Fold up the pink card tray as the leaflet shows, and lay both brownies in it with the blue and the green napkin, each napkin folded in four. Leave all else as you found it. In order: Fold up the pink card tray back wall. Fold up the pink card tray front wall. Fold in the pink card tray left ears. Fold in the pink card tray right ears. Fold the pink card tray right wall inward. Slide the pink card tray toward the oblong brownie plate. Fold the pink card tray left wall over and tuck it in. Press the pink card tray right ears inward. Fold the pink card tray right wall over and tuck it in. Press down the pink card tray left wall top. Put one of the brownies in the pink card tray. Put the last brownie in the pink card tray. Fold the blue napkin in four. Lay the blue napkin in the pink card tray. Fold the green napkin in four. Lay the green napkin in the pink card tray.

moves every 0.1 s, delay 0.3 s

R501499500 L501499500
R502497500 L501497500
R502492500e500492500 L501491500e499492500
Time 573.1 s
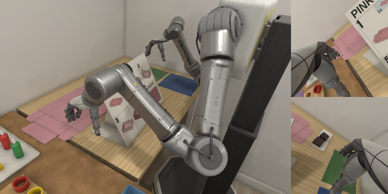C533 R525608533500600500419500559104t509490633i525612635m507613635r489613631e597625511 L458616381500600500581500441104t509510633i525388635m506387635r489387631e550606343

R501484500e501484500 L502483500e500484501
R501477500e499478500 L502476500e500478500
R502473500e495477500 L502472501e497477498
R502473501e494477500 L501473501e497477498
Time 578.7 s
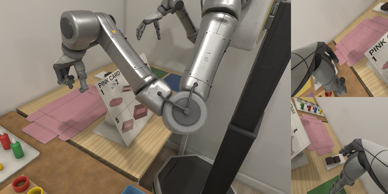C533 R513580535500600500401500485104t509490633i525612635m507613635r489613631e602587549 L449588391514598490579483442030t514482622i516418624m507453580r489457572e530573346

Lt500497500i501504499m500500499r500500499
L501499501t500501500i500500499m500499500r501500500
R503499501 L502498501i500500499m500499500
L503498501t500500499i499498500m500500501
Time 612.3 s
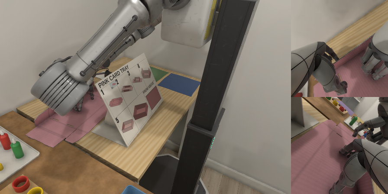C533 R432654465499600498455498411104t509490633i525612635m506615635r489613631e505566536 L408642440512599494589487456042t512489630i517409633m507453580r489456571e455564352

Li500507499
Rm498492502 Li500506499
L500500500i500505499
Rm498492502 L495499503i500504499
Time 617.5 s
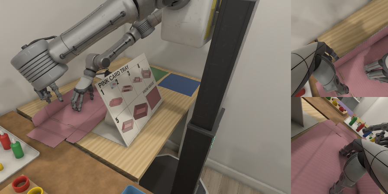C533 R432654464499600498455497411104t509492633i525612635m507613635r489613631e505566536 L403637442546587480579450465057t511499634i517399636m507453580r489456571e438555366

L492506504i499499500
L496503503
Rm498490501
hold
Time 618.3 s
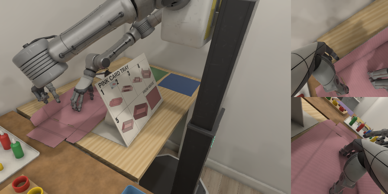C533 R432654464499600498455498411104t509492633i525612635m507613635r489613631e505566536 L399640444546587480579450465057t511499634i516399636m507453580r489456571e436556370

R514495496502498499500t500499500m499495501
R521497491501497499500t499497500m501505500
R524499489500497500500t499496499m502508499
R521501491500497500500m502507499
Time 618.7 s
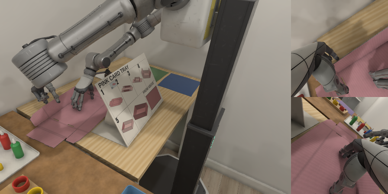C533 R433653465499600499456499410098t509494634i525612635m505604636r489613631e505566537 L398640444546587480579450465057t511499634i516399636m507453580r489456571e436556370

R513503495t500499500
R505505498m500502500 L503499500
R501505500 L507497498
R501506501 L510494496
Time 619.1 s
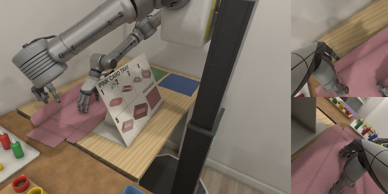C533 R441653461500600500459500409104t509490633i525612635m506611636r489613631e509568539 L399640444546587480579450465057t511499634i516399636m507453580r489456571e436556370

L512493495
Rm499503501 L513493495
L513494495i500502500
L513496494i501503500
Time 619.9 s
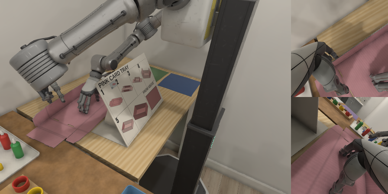C533 R442654461499600498460498408104t509490633i525612635m507611635r489613631e510569539 L406637441546587480579450465059t511499634i516395635m507453580r489456571e439555364

Rm498506500 L513503495i500508501
L512505495i500509502
L512506496i501510502
Rm498504501 L511505497i501510502
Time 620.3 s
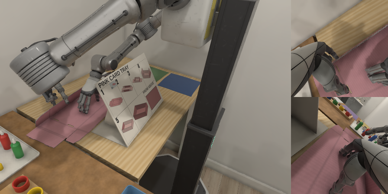C533 R442654461499600498460498408104t509490633i525612635m507611635r489613631e510569539 L411637439545587480580451465059t511499634i516395634m507453580r489456571e441555360

L507503498
L504502499i501510501
R501505501
Rm498503501 Li502510501
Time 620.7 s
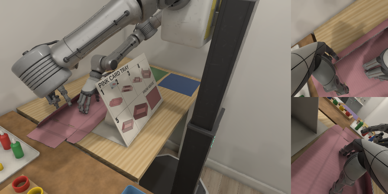C533 R442654461499600498460498408104t509490633i525612635m507613635r489613631e510569539 L415639437545587480580451465058t511499634i515397635m507453580r489456571e443556358

hold
L505503499
L508507498
Rm497503500 L508508498
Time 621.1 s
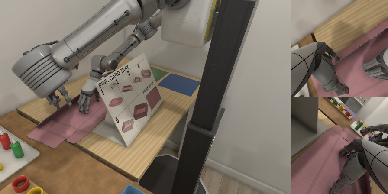C533 R442654461499600498460497408104t509490633i525612635m507613635r489613631e510569539 L415639437545587480580451465057t511499634i516399635m507453580r489456571e443556358

hold
Rm497502500
L504504499i501507502
Rm498502501
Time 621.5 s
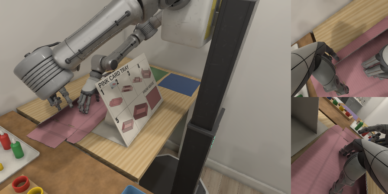C533 R442654461499600498460497408104t509490633i525612635m506614635r489613631e510569539 L416640436544587481580451465056t511499634i516400635m507453580r489456571e444557357

L502501500
L499497501i501506501
Rm498501501 L498495502i501505500
hold
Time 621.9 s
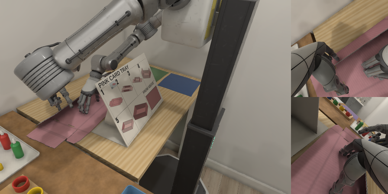C533 R442654460499600498460498408104t509490633i525612635m506614635r489613631e509569539 L416640436544588481580452465056t511499634i516401636m507453580r489456571e444557357

Li501504500
hold
Rt500501500 Li501504500
Li500503500
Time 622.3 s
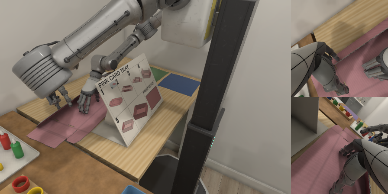C533 R442654460499600498460498408104t509490633i525612635m506613635r489613631e510569539 L415639437545587480580451465056t511499634i517401636m507453580r489456571e443556358

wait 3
Rt500502500 Li501503501
hold
Rt500503501 Li500503501
Rm498500501
Rt500503501 Li500502500
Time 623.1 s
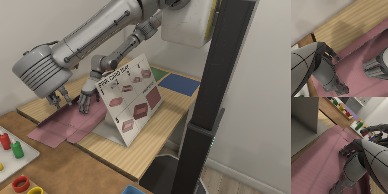C533 R442654460499600498460498408104t509490633i525612635m506613635r489613631e510569539 L415639437545587480579450465057t511499634i516400636m507453580r489456571e443556358

hold
hold
hold
Rm499500501
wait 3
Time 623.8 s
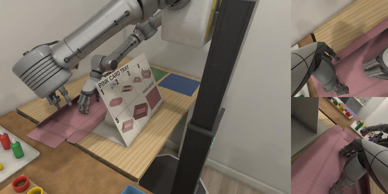C533 R442654460499600498460498408104t509492633i525612635m507613635r489613631e509569539 L415639437545587480579450465057t511499634i516399635m507453580r489456571e443556358

Rm498499501
Li501501500
hold
hold
Li501502501
hold
Li500502501
hold
Li500501500
Rm498499502
hold
hold
Rt500502500m498499501
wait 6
Li501501500
Rm499498501
hold
hold
L500499501
L496496503
L490492505
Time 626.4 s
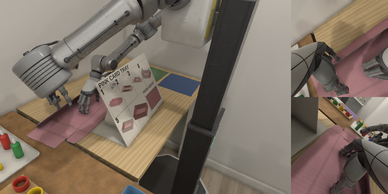C533 R442654460499600498460498408104t509492633i525612635m507613635r489613631e509569539 L415639437545587480579450465057t511499634i516399635m507453580r489456571e443556358

L485492507
L481495509
L480499510e489497517
L479502510
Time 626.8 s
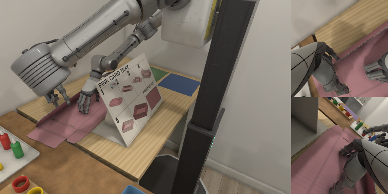C533 R442654460499600498460498408104t509492633i525612635m507613635r489613631e509569539 L413637438546587480579450465057t511499634i517399635m507453580r489456571e442556359

Rm498498501 L480506509i499500500
L483509508
L489506505
hold
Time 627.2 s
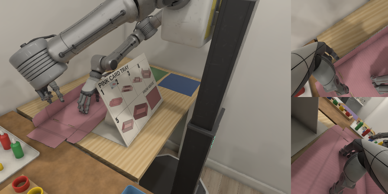C533 R442654460499600498460498408104t509492633i525612635m507613635r489613631e510569539 L403637442546586480579450465056t511499634i517400635m507453580r489456571e438554365

hold
L501499500
L500497500
R501504502 L499485499
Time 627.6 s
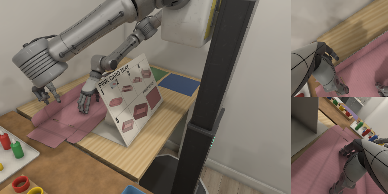C533 R442654460499600498460498408104t509492633i525612635m506613635r489613631e509569539 L399640444546586480579450465057t511499634i516399635m507453580r489456571e437556370

L498472496
R501503502 L498464496
L498465495500501500500t500499500i500501500
R501502502 L496477495500506500500
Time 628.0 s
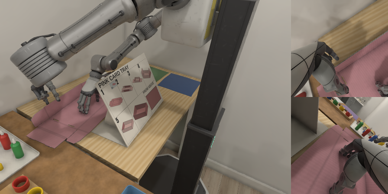C533 R442654460499600498460498408104t509492633i525612635m506613635r489613631e509569539 L399636443546587480579450465057t511499634i516399635m507453580r489456571e436555369

R500502502 L495490495500512500500t500498500i500502500
R496502504502501499500t500499500 L495497494501516500500i500501500
R491502505502503499500t500497500 L495498494501517501500t500498500i500502500
R489502506 L495498494501516501500
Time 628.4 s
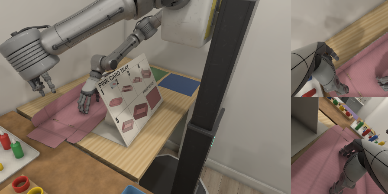C533 R442654460499600498460498408103t509493633i525612635m506613635r489613631e509569539 L398625441544587479578451462056t511498634i516400635m507453580r489456571e434548364

R488502507502503499500m499498501 L495497494501516501500t500498500i500502500
R488502507502504500500 L495497494501516501500
R488502506501504500500 L496497494501516501500t500498500i500502500
R488502506501503499500 L496497493501515501500t500495500i500505500
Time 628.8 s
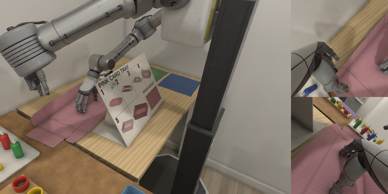C533 R438654462500600499458499409104t509490633i525612635m507613635r489613631e508568538 L394624438537588469566452442053t511496634i516402635m507453580r489456571e433545363

R488502506502503499500 L495497493501515501500t500498500i500502500
R488502507502504499500m498497501 L495498493501516500500t500499500
R488502507m497497501 L496498494501516500500t500499500i500500499
R488502507501503499500 L496497494501516501500t500495500i500505500m500500499r500500499
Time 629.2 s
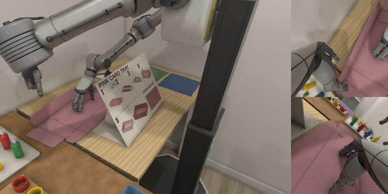C533 R433654463500600499455498411104t509490633i525612635m507613635r489613631e506567536 L391623435527589463552454428047t512493634i516406635m507453580r489456571e433542362

R488502506501504500500 L495497494502516501500t500499499i500501499m500500501r501500500
R488502506502504500500 L495497493501516501500t500497500i500503500m500501500
R489502506502504499500 L496497493501515501500t500492500i501507500m500500498r500500498
R493502505 L496497493501515501500t500499497i500500497m500499500r499500500
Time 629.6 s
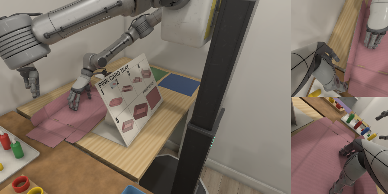C533 R428654465500600498452498413104t509490633i525612635m507613635r489613631e504565534 L389622432517590459533456417043t512490634i516409635m507453580r489456571e432539361

L496498493501515501500t500495500i501504500m500500499r499500500
L498498496501510500500t500488498i501512498m500500497r500500498
Lt500503499i500497499m500500501r500500501
Li499492498m500500502
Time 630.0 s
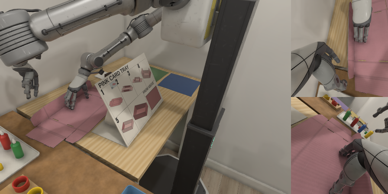C533 R424654467499600499449499414104t509490633i525612635m506612635r489613631e502565531 L386621429507590458514457411038t513486632i517412633m507453579r489456570e431537360

Lr500500502
R501502502502500500500
R499500502503499503500m499499501
R496498501504498506500e496498498
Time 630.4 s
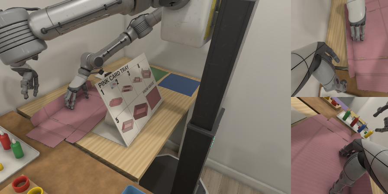C533 R424654467499600499448498414104t509490633i525612635m506612635r489613631e502565531 L385621428504591458509458410039t513487631i516410632m507453580r489457571e431536359

R494496500505497507500 Le497498503
R493495500505498508500
R492496502503500507500m501501499
R491499505502502505500m502501499
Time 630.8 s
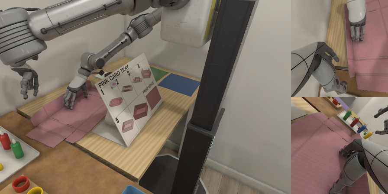C533 R422654467493600502451498413104t509490633i525612635m505612636r489613631e502565532 L385621428504591458509458410042t512489631i516409632m507453580r489456571e431536359

R491500506501503504500
R491500506501503504500
R490500507501503504500
R490500506500504504500
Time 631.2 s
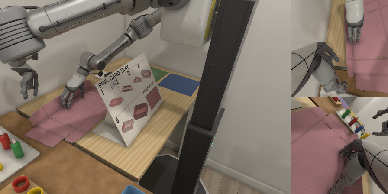C533 R417653468485599506450498413104t509490633i525612635m506612635r489613631e503566531 L385621428504591458509458410042t512489631i516409632m507453580r489456571e431535359

R490500506500504504500
R490500506501503503500
R490499506501503503500
R490499506501504504500
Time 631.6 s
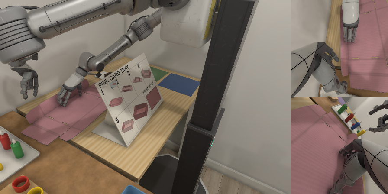C533 R412653471480598508446496416104t509490633i525612635m507612635r489613631e503567529 L385621428504591458509458410042t512489631i516409632m507453580r489456571e431535359

R490500506501504504500
R490500506501503504500
R490500506500503504500
R491500506500503504500e496498490
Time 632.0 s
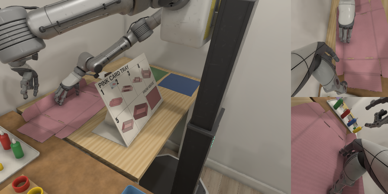C533 R407654474476597510442495419104t509490633i525612635m507612635r489613631e503568526 L385621428504591458509458410042t512489631i516409632m507453580r489456571e431535359

Re496497493
R500499502501501501500
hold
hold
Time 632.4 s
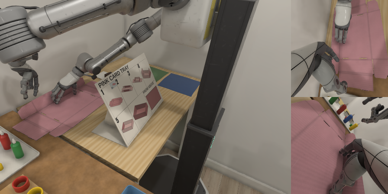C533 R402654476472595512439492421104t509490633i525612635m507612635r489613631e503569522 L385621428504591458509458410042t512489631i516409632m507453580r489456571e431535359

R507490496 L505500497500506500500
R512481495499500500500 L507502494500513500500
R516483503498499499500 L509503492500516501500
R517492514497497498500 L509502492500516501500
